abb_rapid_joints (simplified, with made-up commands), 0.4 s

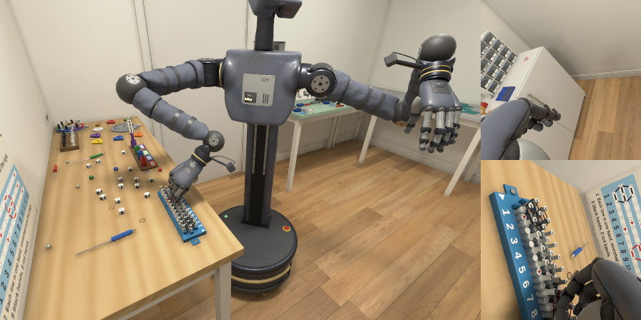R joints 87 28 -122 119 41 -99 107, 450 -189 42, -6 -43 -90, 97 -23 4, 0, tips 18 41 107, 19 51 108, 7 44 68, -10 41 60, -22 40 55. L joints -7 71 48 121 79 -99 16, 390 460 320, 0 0 -100, -100 0 0, 96, tips 15 12 123, 21 -106 124, 4 -106 125, -13 -107 122, -28 -104 102. Torso joints 656. Base. Camera 1032 163 530, -86 -21 -47, -25 97 3
T_ROB_R: MoveAbsJ [87.1,28.4,-122.3,118.8,40.8,-98.6,106.6], v10, fine, tool0;
T_ROB_R: g_MoveTo 0.0;
T_ROB_R: Set_thumb [17.6,40.8,106.6];
T_ROB_R: Set_index [19.5,51.0,108.0];
T_ROB_R: Set_middle [6.8,44.3,67.6];
T_ROB_R: Set_ring [-9.7,41.5,60.4];
T_ROB_R: Set_little [-21.5,40.2,54.9];
T_ROB_L: MoveAbsJ [-7.2,70.6,47.8,121.1,79.2,-98.7,16.2], v10, fine, tool0;
T_ROB_L: g_MoveTo 96.0;
T_ROB_L: Set_thumb [15.0,12.0,123.1];
T_ROB_L: Set_index [21.1,-105.7,124.2];
T_ROB_L: Set_middle [4.0,-106.2,125.3];
T_ROB_L: Set_ring [-12.5,-106.9,121.5];
T_ROB_L: Set_little [-28.1,-104.4,102.2];
Set_torso [656.0];
Set_base [0.0,0.0,0.0];

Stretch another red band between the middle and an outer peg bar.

T_ROB_R: MoveAbsJ [87.1,29.1,-122.6,119.2,40.6,-98.5,106.5], v20, fine, tool0;
T_ROB_R: g_MoveTo 0.2;
T_ROB_R: Set_thumb [17.9,43.8,104.9];
T_ROB_R: Set_index [20.2,47.4,106.2];
T_ROB_R: Set_middle [6.8,44.3,67.2];
T_ROB_R: Set_ring [-9.8,41.6,60.0];
T_ROB_R: Set_little [-21.0,40.1,54.4];
